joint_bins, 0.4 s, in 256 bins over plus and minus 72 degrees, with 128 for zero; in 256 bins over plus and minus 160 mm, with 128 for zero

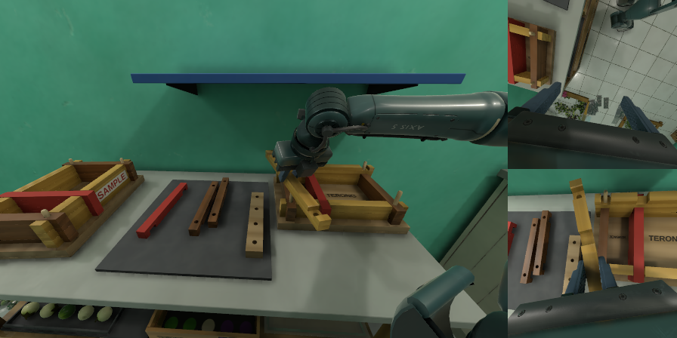R joints 142 62 -123 125 -93 77 70, 446 -273 1006, 52 -9 -85, -17 -98 0, 23. L joints 156 55 -129 76 -61 116 -95, 400 422 1155, 0 -1 -100, -94 34 0, 110. Torso joints 283. Base. Camera 113 -36 1239, 81 -34 -47, -39 -92 0

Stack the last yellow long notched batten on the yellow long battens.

132 172 136 138 129 142 81 1 128 128 128 128 128 128 128 255 129 128 128 128
